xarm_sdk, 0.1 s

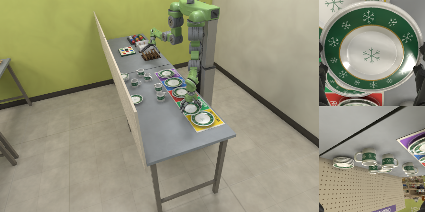R 262 -537 974, 41 53 -74, -79 62 0, 126, tips 18 -101 127, 18 102 128, -18 102 128, -18 -102 129. L 262 502 915, -3 -8 -100, 100 -7 -2, 126, tips 18 74 146, 18 -75 145, -18 -77 145, -18 75 146. Base. Camera 839 1627 1919, -22 -76 -61, -94 33 -7
right.set_servo_cartesian([261.7, -536.7, 974.0, -180.0, 42.0, -128.2])
right.set_gripper_position(850)
right.move_thumb(18.4, -100.8, 127.2)
right.move_index(18.4, 102.3, 128.5)
right.move_middle(-18.4, 102.3, 128.5)
right.move_ring(-18.4, -102.3, 128.5)
left.set_servo_cartesian([262.4, 501.9, 914.9, -178.7, 4.8, 86.2])
left.set_gripper_position(850)
left.move_thumb(18.2, 74.3, 145.7)
left.move_index(18.4, -75.4, 145.5)
left.move_middle(-18.4, -76.5, 144.9)
left.move_ring(-18.4, 75.0, 145.7)
base.move(0.0, 0.0, 0.0)

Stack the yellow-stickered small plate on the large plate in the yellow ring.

right.set_servo_cartesian([261.6, -536.7, 974.0, -180.0, 42.0, -128.2])
right.move_thumb(18.4, -100.8, 127.0)
right.move_index(18.4, 102.0, 128.8)
right.move_middle(-18.4, 102.0, 128.8)
right.move_ring(-18.4, -102.0, 128.8)
left.set_servo_cartesian([223.9, 539.3, 908.8, -179.0, 2.0, 88.2])
left.set_gripper_position(801)
left.move_thumb(17.7, 64.7, 149.1)
left.move_index(19.4, -61.0, 149.9)
left.move_middle(-17.4, -59.0, 150.2)
left.move_ring(-17.4, 57.6, 150.7)
